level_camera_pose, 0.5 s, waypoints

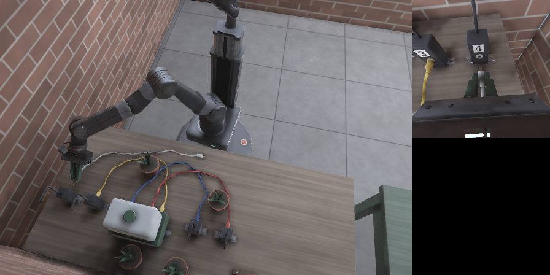R -553 1076 399, -18 66 -73, -97 -1 24, 13. Base. Camera 1981, 0 88 48, 100 0 0
R362769350482566427403499524013 B500500500

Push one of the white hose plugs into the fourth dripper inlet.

R361768347482566427403499524000
